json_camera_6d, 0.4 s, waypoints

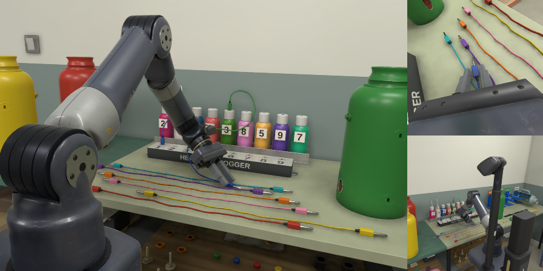R 71 134 923, 57 77 -28, -62 18 -76, 23. Base. Camera 375, 2 -97 -25
{"arm": {"position": [0.071, 0.134, 0.923], "rotation": [0.540, -0.608, -0.582, -0.621, 0.179, -0.763], "gripper": 0.023}, "base": [0.000, 0.000, 0.000]}

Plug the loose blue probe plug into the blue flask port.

{"arm": {"position": [0.071, 0.136, 0.923], "rotation": [0.541, -0.608, -0.581, -0.621, 0.178, -0.764], "gripper": 0.000}, "base": [0.000, 0.000, 0.001]}
